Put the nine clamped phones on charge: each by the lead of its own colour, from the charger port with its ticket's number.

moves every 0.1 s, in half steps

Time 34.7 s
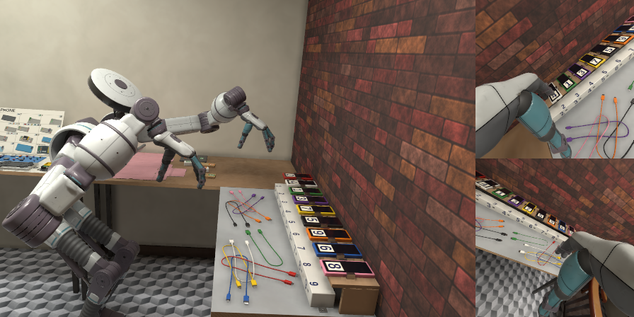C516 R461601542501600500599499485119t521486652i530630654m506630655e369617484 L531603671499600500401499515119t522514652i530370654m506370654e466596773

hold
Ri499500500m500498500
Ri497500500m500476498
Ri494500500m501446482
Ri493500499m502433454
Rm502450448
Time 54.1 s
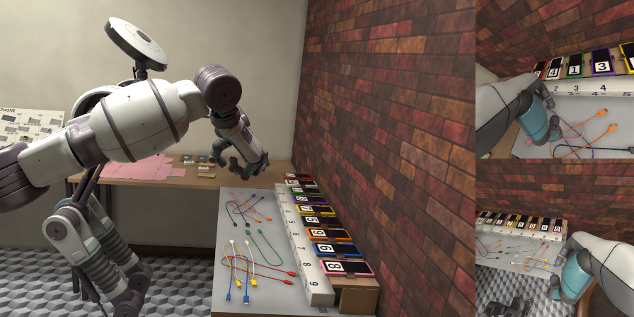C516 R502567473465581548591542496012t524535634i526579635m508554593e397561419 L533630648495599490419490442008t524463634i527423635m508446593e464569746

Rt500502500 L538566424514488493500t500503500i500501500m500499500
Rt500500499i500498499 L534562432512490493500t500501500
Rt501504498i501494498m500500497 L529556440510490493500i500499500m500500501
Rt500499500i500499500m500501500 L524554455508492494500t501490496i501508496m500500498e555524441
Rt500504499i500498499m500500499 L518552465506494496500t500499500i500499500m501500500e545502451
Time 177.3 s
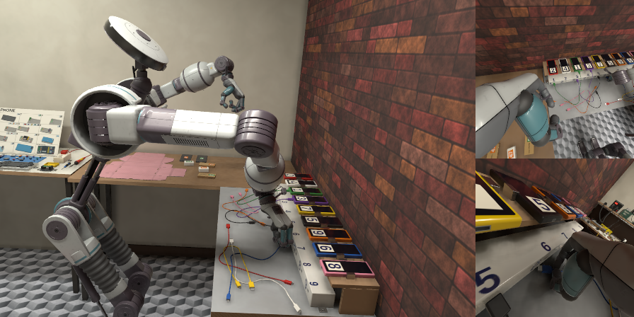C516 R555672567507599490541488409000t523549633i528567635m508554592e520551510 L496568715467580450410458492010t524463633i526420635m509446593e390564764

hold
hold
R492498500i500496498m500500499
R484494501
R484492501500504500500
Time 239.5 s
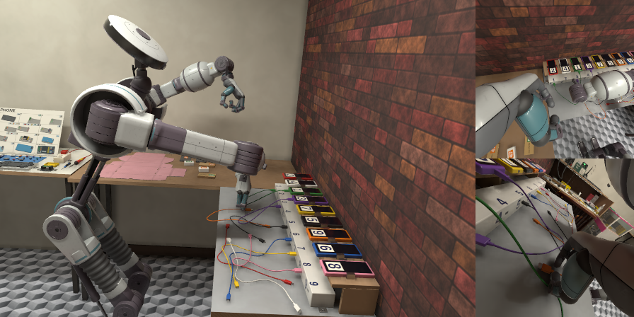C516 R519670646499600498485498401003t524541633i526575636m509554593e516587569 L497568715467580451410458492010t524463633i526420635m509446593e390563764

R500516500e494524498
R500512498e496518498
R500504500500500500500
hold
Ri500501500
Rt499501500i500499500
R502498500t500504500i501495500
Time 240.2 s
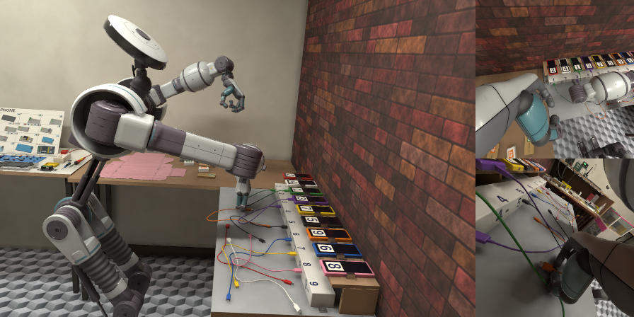C516 R519672646499600498485498401002t524542633i527575635m509554593e515590569 L496568715467580450410458492010t524463633i526420635m509446593e390563764

R502494500i501496500
Rt500504500i501495500
Rt500503500i500495500
Rt500503500
Rt500503500i500495500
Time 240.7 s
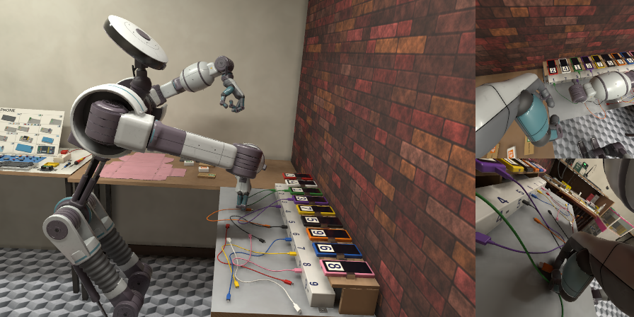C516 R519671646499600498485498401000t524547633i528567635m509554593e515590569 L496568715467580450410458492010t524463633i526420635m509446593e390563764

Rt500504500i501496500
Rt500503498i501496498
Rt502513493i503488493m500500497
Rt503522486i504480486m500499496
Rt504525484i503478484
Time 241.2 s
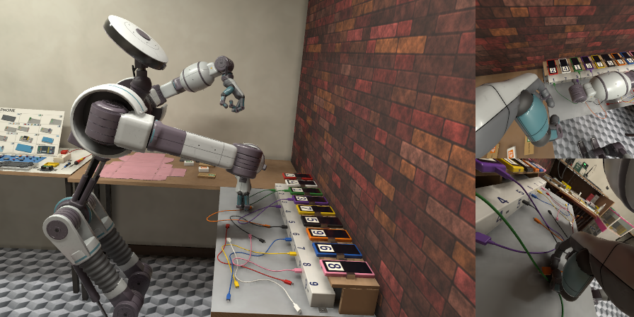C516 R519671646499600498485498401000t522549633i532564635m509554590e515590569 L496568715467580450410458492010t524463633i526420635m509446593e390563764

Ri499480486m500500496
Ri503479485m500500496
Rt507522486i504480486m500500496
Rt506519489i503484489m500500496
Rt506515492i503487492m500500496
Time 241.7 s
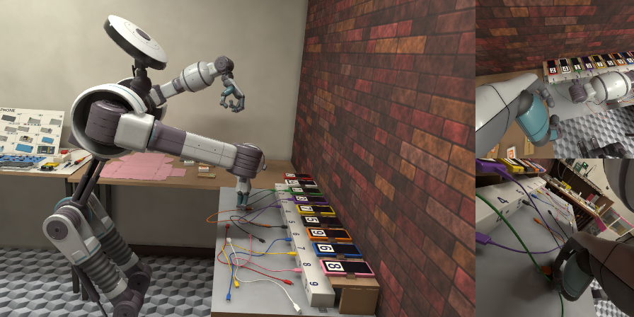C516 R519671646499600498485498401000t521549633i528564635m509554584e515590569 L496568715467580450410458492010t524463633i526420635m509446593e390563764

Rt505512494i502490494m500500496
Rm500500496
hold
R500492500t505511494m500501498
R496480500t505509495i502492495m500502499
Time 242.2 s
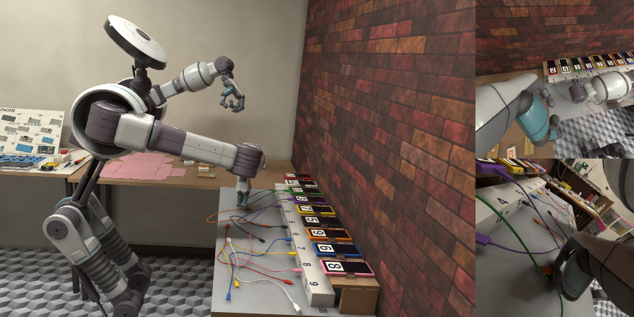C516 R519670646499600498485498401000t520549634i528564635m509554579e515589569 L496568715467580450410458492010t524463633i526420635m509446593e390563764

R496468498t505510495m500501501e508474498
R498460498i501491495e510462499
R500442500t505511494i501491494e514446499
R500424500t505512494i501490494e516430499
R498408496500502500500t505510495i501492495e516418495
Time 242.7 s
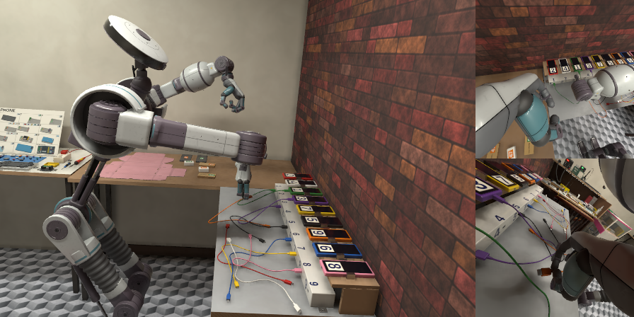C516 R518657646500600498485498401000t522550634i532563635m509555580e518577568 L496568715467580450410458492010t524463633i526420635m509446593e390563764

R491404490500504502500m500500501e513416489
R483412483500510502500t503509495i496492495m500500502e513428479
R474424473500516502500e511444473
R470430470498522502500t507506497i502493496m500500503e508456467
R470430468498526502500t506504498i501496497m500499504e508462462
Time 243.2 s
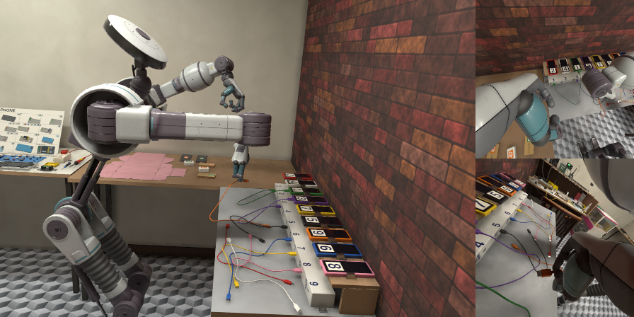C516 R513632640500600498472498404000t519550633i528564636m509555583e522559561 L496568715467580450410458492010t524463633i526420635m509446593e390563764

R470432468500530502500m500499504e508470460
R472430469500532502500m500500504e506460458
R474428471498534502500t506504499m500500503e502430462
R476426473498536502500e496402466
R481426475500538502500e488384469
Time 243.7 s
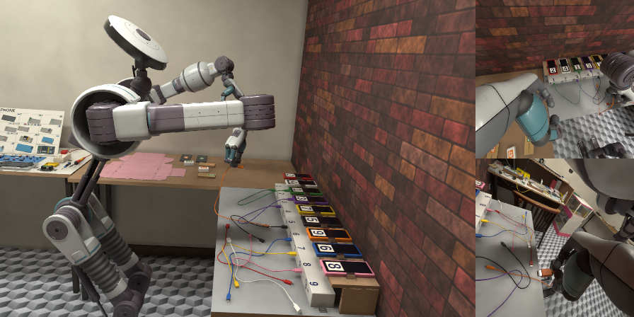C516 R505613631499600498445498417000t518550633i528564636m509554588e522542551 L496568715467580450410458492010t524463633i526420635m509446593e390563764

R485426479500538502500e484394467
R489426481500538504500e488430461
R491428482500538504500e492454456
R493430484500536502500t506505498i501495497e490462457
R493428486500536502500t506506498e488458457
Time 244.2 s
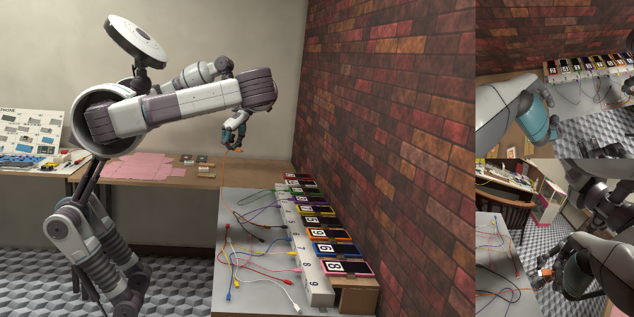C516 R502593626498600498420497440000t519550633i528564636m509554588e519522540 L497568715467580450410458492010t524463633i526420635m509446593e390563764

R493430484500538502500
R493426484500538502500t506507497i501494496m500500499
R493422484502536500500i501493496
R491426482500536502500t506508497
R491422482500536502500i501492495m500500499
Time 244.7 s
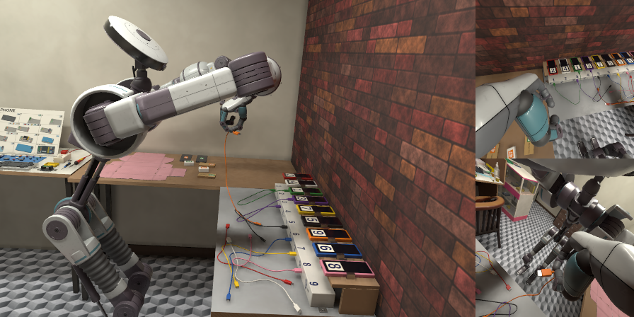C516 R500575622497600499405497468000t519550633i528564636m509554587e514511527 L496568715467580450410458492010t524463633i526420635m509446593e390563764

R491422482500534502500t507509496
R491420480500532500500t507508496m500500499e471454452
R491420480500530500500t506505498i501495497e469454454
R491420482502528502500i501496497m500500501e477474455
R493424482502524502500t506504498e482484461
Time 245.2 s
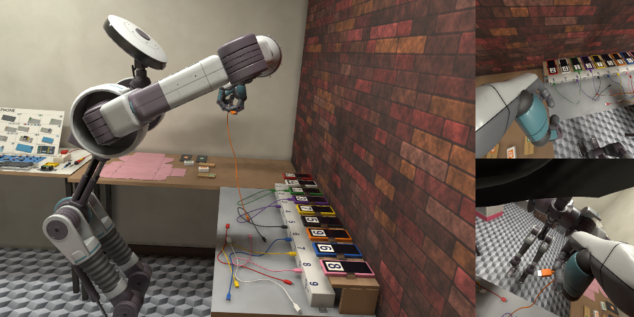C516 R498553617497600500400497497000t518550633i528564636m509554587e507500514 L496568715467580450410458492010t524463633i526420635m509446593e390563764

R495434484500518502500m500500502
R493448490500512502500
R496470494500508500500
hold
hold
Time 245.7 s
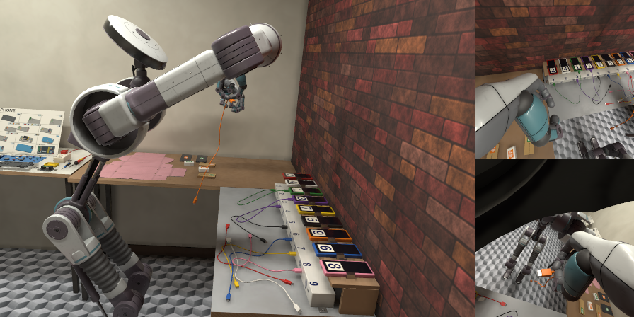C516 R496542615497600501400497508000t518550633i528563636m509554588e504496509 L496568715467580450410458492010t524463633i526420635m509446593e390563764

hold
hold
Rm500500499
R500500500
hold
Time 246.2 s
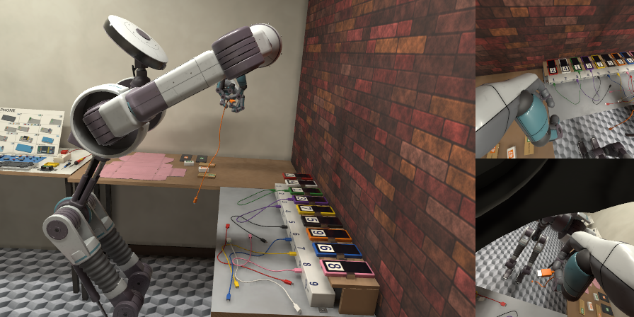C516 R497542615496600501400496508000t518550633i528563636m509554588e504497509 L496568715467580450410458492010t524463633i526420635m509446593e390563764

hold
hold
hold
hold
hold
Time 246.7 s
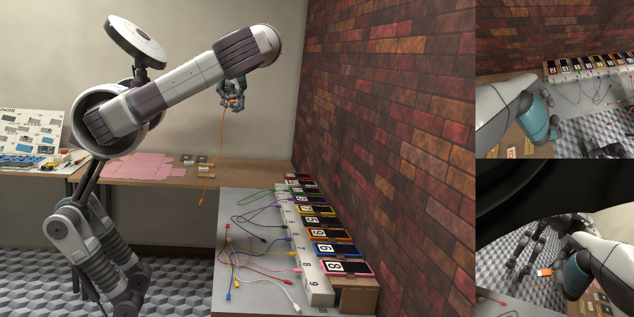C516 R497542615496600501400496508000t518550633i528563636m509554588e504497509 L496568715467580450410458492010t524463633i526420635m509446593e390563764

hold
hold
hold
hold
hold
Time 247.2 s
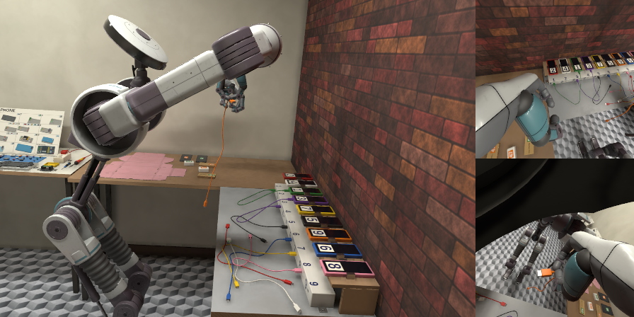C516 R497542615496600501400496508000t518550633i528563636m509554588e504497509 L496568715467580450410458492010t524463633i526420635m509446593e390563764

hold
hold
hold
hold
hold
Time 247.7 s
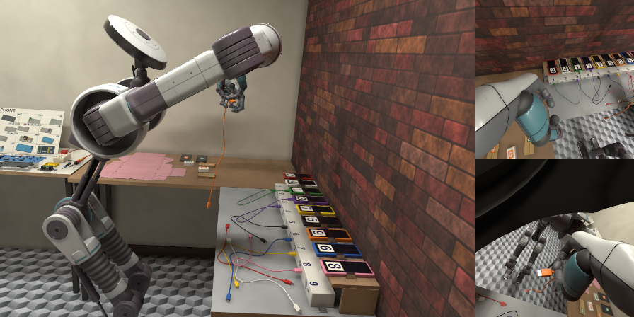C516 R497542615496600501400496508000t518550633i528563636m509554588e504497509 L496568715467580450410458492010t524463633i526420635m509446593e390563764

hold
hold
hold
hold
hold
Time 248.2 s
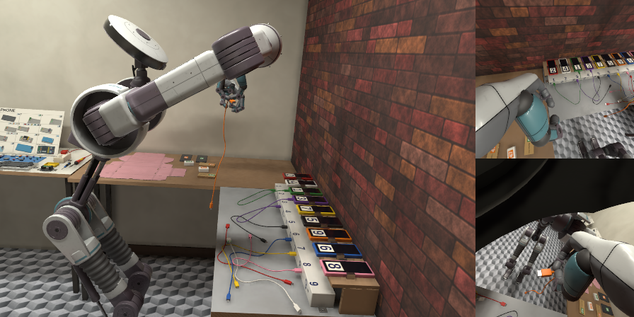C516 R497542615496600501400496508000t518550633i528563636m509554588e504497509 L496568715467580450410458492010t524463633i526420635m509446593e390563764

hold
hold
hold
hold
hold
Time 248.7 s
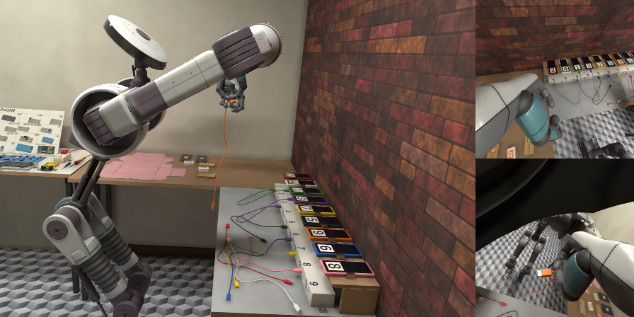C516 R497542615496600501400496508000t518550633i528563636m509554588e504497509 L496568715467580450410458492010t524463633i526420635m509446593e390563764

hold
hold
hold
hold
hold
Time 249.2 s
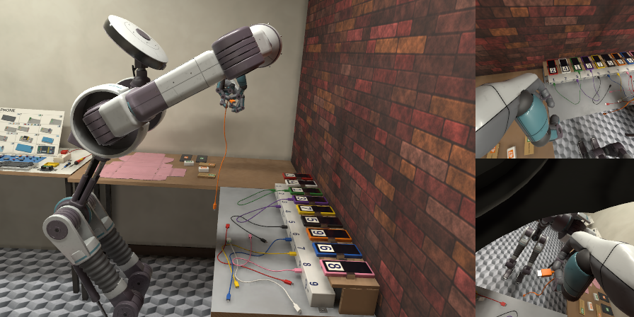C516 R497542615496600501400496508000t518550633i528563636m509554588e504497509 L496568715467580450410458492010t524463633i526420635m509446593e390563764

hold
hold
hold
hold
hold
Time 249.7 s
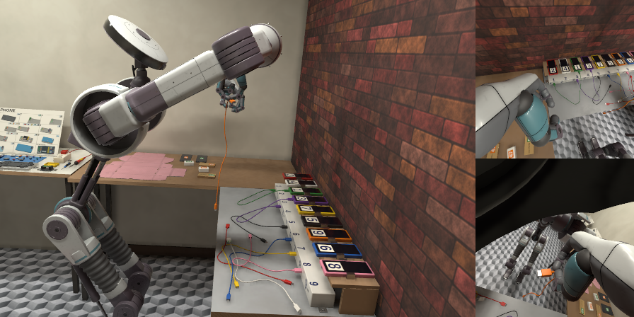C516 R497542615496600501400496508000t518550633i528563636m509554588e504497509 L496568715467580450410458492010t524463633i526420635m509446593e390563764

hold
hold
hold
hold
hold
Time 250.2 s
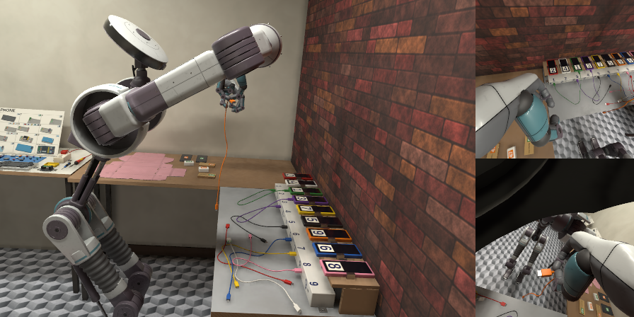C516 R497542615496600501400496508000t518550633i528563636m509554588e504497509 L496568715467580450410458492010t524463633i526420635m509446593e390563764

hold
hold
hold
hold
hold
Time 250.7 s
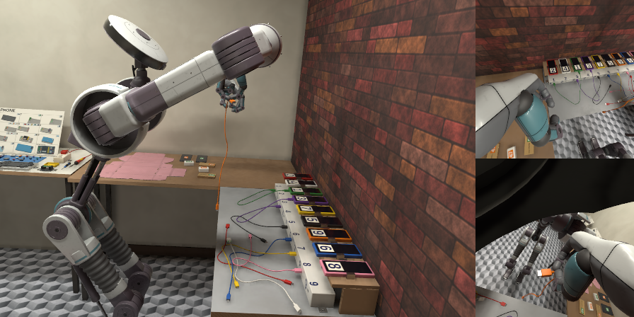C516 R497542615496600501400496508000t518550633i528563636m509554588e504497509 L496568715467580450410458492010t524463633i526420635m509446593e390563764

hold
hold
hold
hold
hold
R511500485
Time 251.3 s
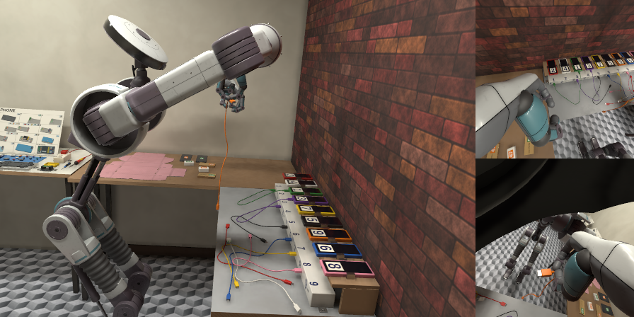C516 R497542615496600501400496508000t518550633i528563636m509554588e504497509 L496568715467580450410458492010t524463633i526420635m509446593e390563764

R524500469
R532500456
R535500452
R535500452
R535500452
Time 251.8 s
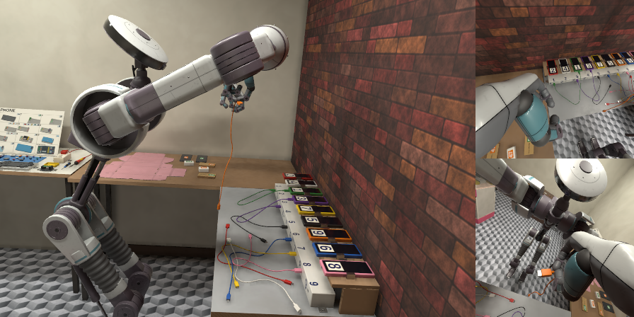C516 R504542605496600501400496508000t518550633i528563636m509554588e503500501 L496568715467580450410458492010t524463633i526420635m509446593e390563764

R534500454498500500500e492508470
R534502454e490504472
R532506454
R531510452
R528518454
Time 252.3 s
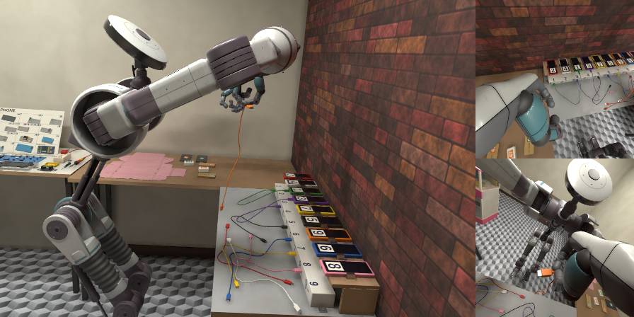C516 R514543591496600501400496508000t518550633i528563636m509554587e501503493 L496568715467580450410458492010t524463633i526420635m509446593e390563764

R522524457m500500501
R514530461
R512536463
R508540465
R506540466
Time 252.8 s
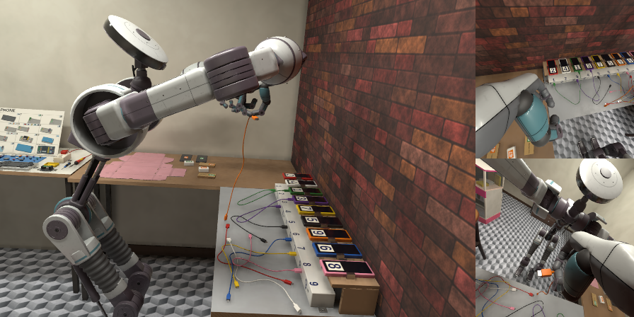C516 R518552581496600501400496508000t518550633i528563636m509554588e500510484 L496568715467580450410458492010t524463633i526420635m509446593e390563764

R504540466e490516470
R504540464
R504542462
R504544458
R503550448
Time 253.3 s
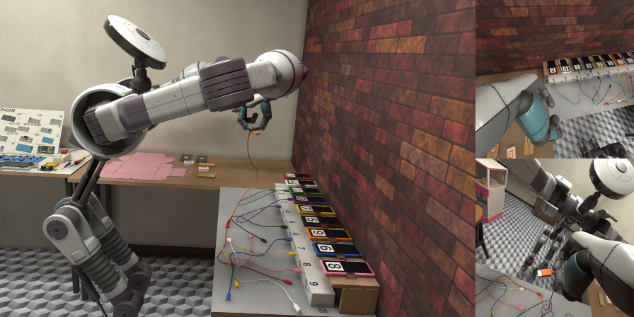C516 R520563571497600500400497508000t518550633i528563636m509554588e498516476 L496568715467580450410458492010t524463633i526420635m509446593e390563764

R505558440
R502564436500498500500
R502562434500496500500e478532457
R502562436500488502500e480530463
R503560438500480502500
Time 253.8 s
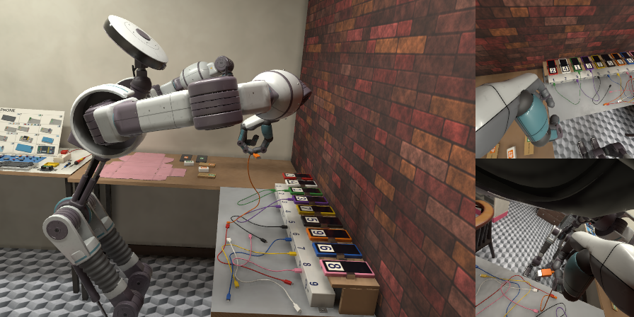C516 R521578555496600501400496506000t518550633i528563636m509554588e492526463 L496568715467580450410458492010t524463633i526420635m509446593e390563764

R503562438498474502500
R504562436498472502500e489526479
R506562436500468502500e485498485
R509560437500466502500e486474493
R511560439500464500500e488466499
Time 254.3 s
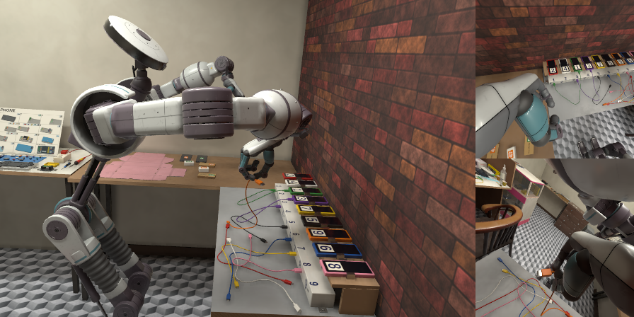C516 R522595538494600501402494480000t518550633i528563636m509554588e488529458 L497568715467580450410458492010t524463633i526420635m509446593e390563764

R515558441500462500500e492480498
R515558441500462502500e496504494
R515556443500462502500e495526486
R515556443500462500500e493538480
R515558445500462500500e493538480
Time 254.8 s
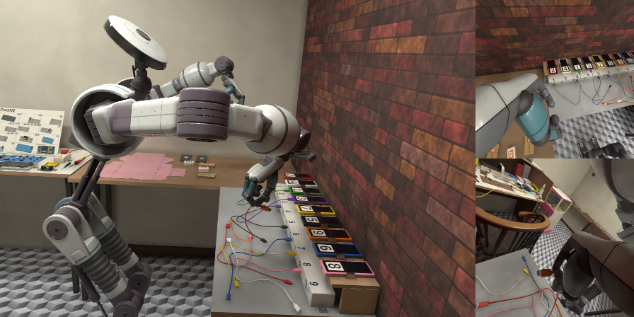C516 R526613520492600500417493445000t518550633i528563636m509554588e486532455 L497568715467580450410458492010t524463633i526420635m509446593e390563764

R515556445502464502500
R515556447502464502500
R517558449502464500500
R519560453502464500500
R524562459502466500500e493516490
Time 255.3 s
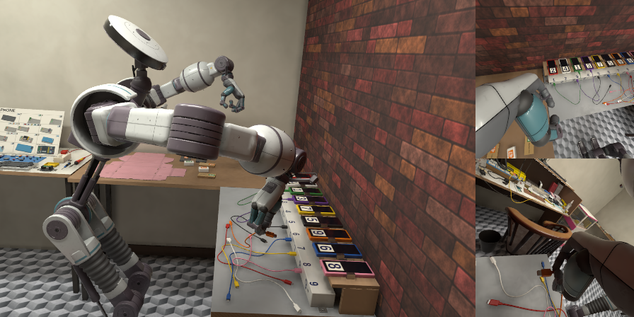C516 R530627507490599500437493422000t518550633i528563636m509554588e483540450 L496568715467580450410458492010t524463633i526420635m509446593e390563764

R524564463502468498500e498514496
R526564468500470498500
R528562470502472500500
R529564472502474500500t506505499
R529562474502478498500
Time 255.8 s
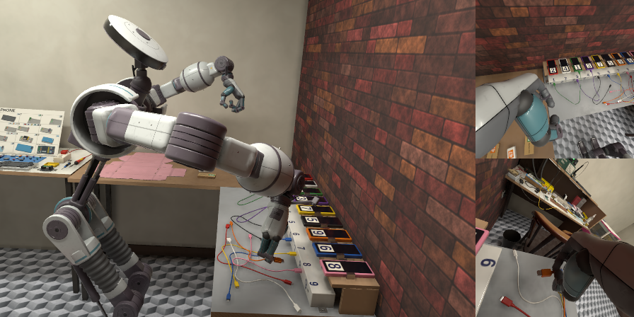C516 R537646497488599499463495407000t518550633i528564636m509554588e484546450 L496568715467580450410458492010t524463633i526420635m509446593e390563764

R529554480502482498500
R529544486502486498500
R532540492500490498500
R532538496500494498500e521510519
R534536498
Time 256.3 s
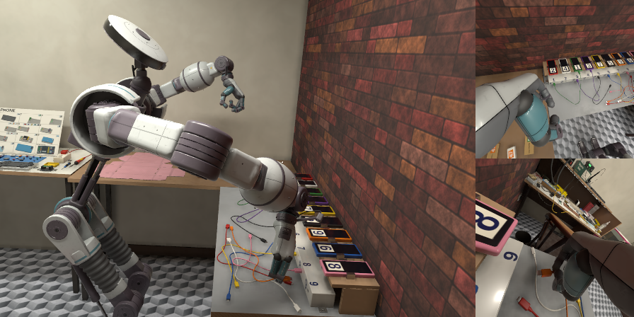C516 R545659494488599499474496403000t518550633i528564636m509554588e487551453 L496568715467580451410458491010t524463633i526420635m509446593e390563764

R534534500500498498500
R532530502
R528524500
R516514501
R506504500
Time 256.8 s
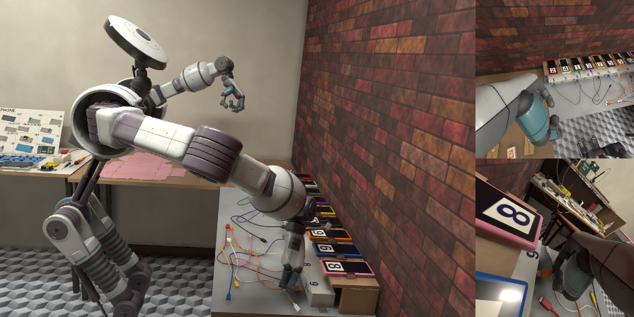C516 R553666494489599499475496403000t518550633i528564636m509554588e492554458 L496568715467580451410458492010t524463633i526420635m509446593e390563764

hold
hold
R500500500496504496500m500500499
R500500498492508492500
R500500498489512491500
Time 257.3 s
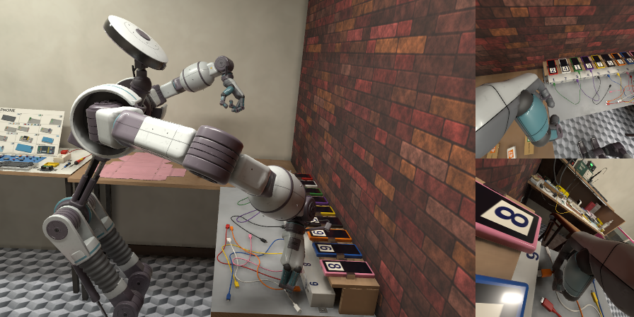C516 R553666494492600496472494404000t518550633i528564636m509554588e493555458 L496568715467580450410458492010t524463633i526420635m509446593e390563764

R500498498487514489500
R502498500485516485500
R502500500483518483500
R500502498485518485500
R500500498487514487500
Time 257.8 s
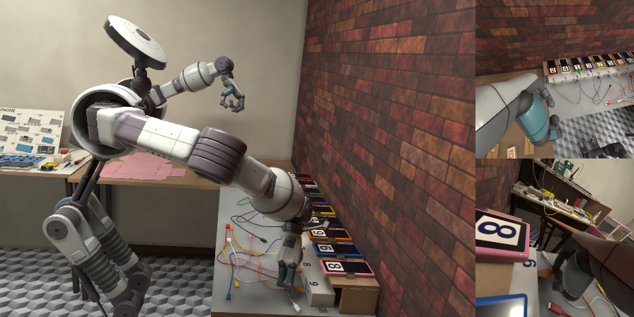C516 R554666493504599484456487411000t518550633i528564636m509554588e495556461 L496568715467580450410458492010t524463633i526420635m509446593e390563764

R502498498489510489500
R502500498494508492500
R500500498496506496500
R500500500498502498500
hold
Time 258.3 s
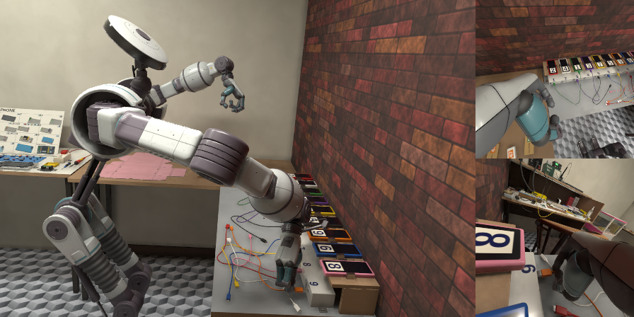C516 R554666492509597478449485415000t518550633i528564636m509554588e496557463 L496568715467580450410458492010t524463633i526420635m509446593e390563764

hold
R504500500496498498500
R506502502492496496500
R508502502
R508502500
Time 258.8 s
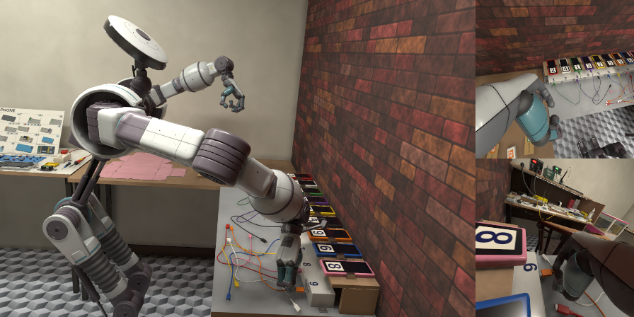C516 R555667492511596474451483415000t518550633i528564636m509554588e498557464 L496568715467580450410458492010t524463633i526420635m509446593e390563764

R510500499498500500500e509494512
R512500499
hold
hold
hold
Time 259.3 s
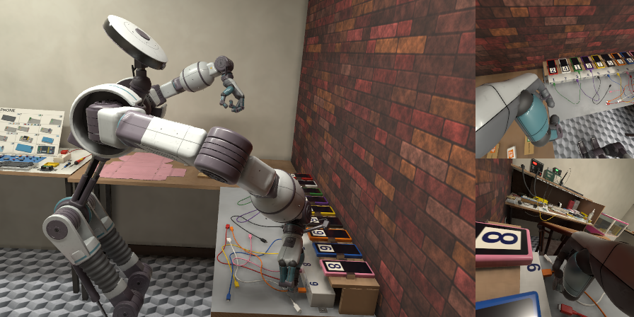C516 R557667492511596473451482415000t518551633i528564636m509554588e499557466 L496568715467580450410458492010t524463633i526420635m509446593e390563764

hold
R512500501
R516500501m500500501
R520498501
R522498501t507504498i501494497
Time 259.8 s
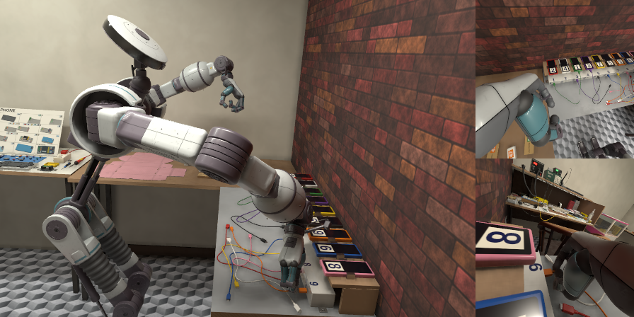C516 R558667492510596473451482415000t518552633i528565636m509554588e499557467 L496568715467580450410458492010t524463633i526420635m509446593e390563764

R526498503i501493496
R524500503t507505497m500500499
R522500501i502492495
Ri502491495
Rt509505498
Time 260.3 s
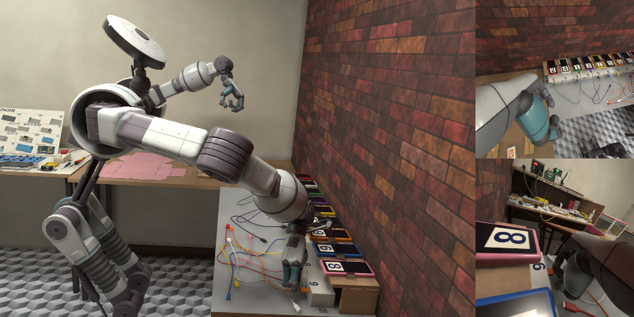C516 R559667492510596473451482415000t515553632i528566636m509554587e500557468 L496568715467580450410458492010t524463633i526420635m509446593e390563764

Rt509505497i501490494m500500499
Rt509503499i501492496
Rt507501500i501494497
R512498499t507498500i501497497m500500502
R510498499t508493501i500504498m500500503
R506500500t507489502i499509499m500500506
R502498502t508488503i499510500m500500503
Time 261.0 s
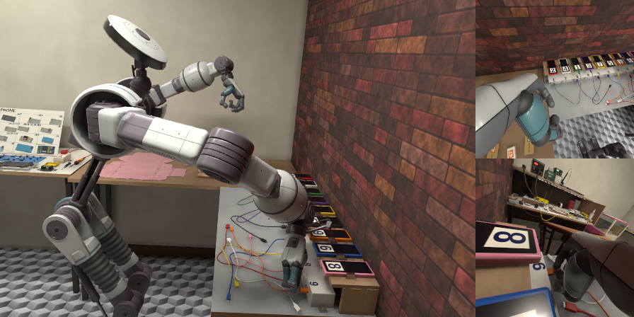C516 R560667492511596474451482415000t518546633i527572635m509554591e500557467 L496568715467580450410458491010t524463633i526420635m509446593e390563764

R500496500t510489502i499506501m500500503
R494498500t509493501
R494494500t508494501
R492488502t507496501
R482476509t505498500
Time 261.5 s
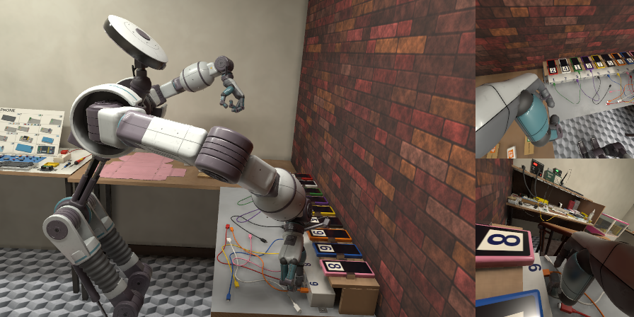C516 R557665493511596474451482415007t528537634i527575636m509554593e499556466 L496568715467580450410458492010t524463633i526420635m509446593e390563764

R471468520500498502500t502501500
R466476538500488504500t497503500
R465488558500476508500t496504500
R460496578501462514500
R457496591501452516500e524482533
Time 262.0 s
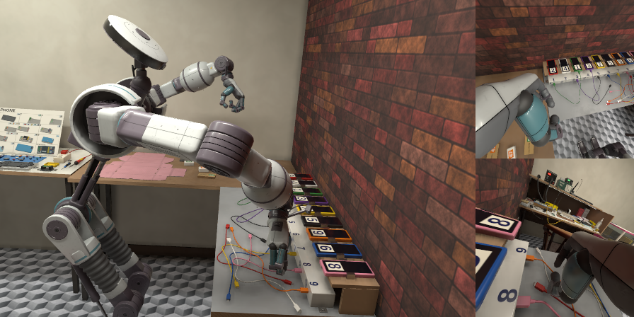C516 R548660505510596476468480407004t525541634i527575636m509554593e500553467 L496568715467580450410458492010t524463633i526420635m509446593e390563764

R457498591501446518500
R459496586501442518500
R460496578503442518500
R462498574503442516500
R464500572505442516500
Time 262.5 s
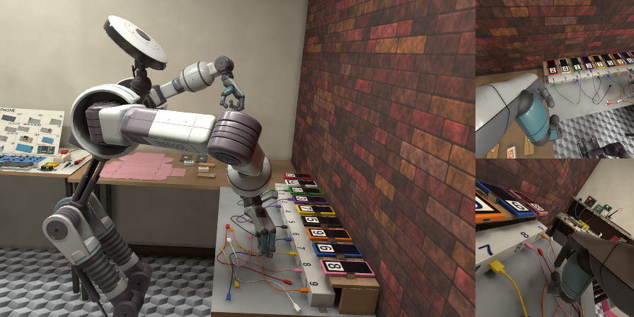C516 R536659530507598482529480406003t525541634i527575636m509554593e505548475 L496568715467580451410458492010t524463633i526420635m509446593e390563764

R468498572505442514500e511474521
R468496570507442514500
R466498570507442514500
R466498570507442512500e498500496
R468500570507442512500e495510488
